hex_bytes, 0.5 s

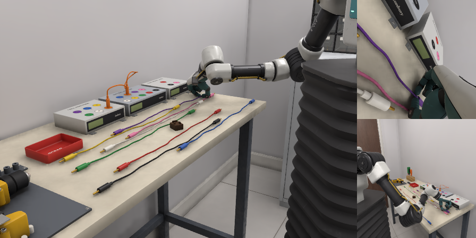R 89 390 1372, 31 88 36, -77 0 64, 1, tips 17 31 106, 19 52 107, 7 44 74, -10 40 66, -21 39 59. Base. Camera 390, 0 33 94, 100 1 0

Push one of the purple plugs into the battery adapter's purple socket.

800800800800800800FFA8058397EE80D7E87ED8017FF7D78008007DA8077FF7DE800800800
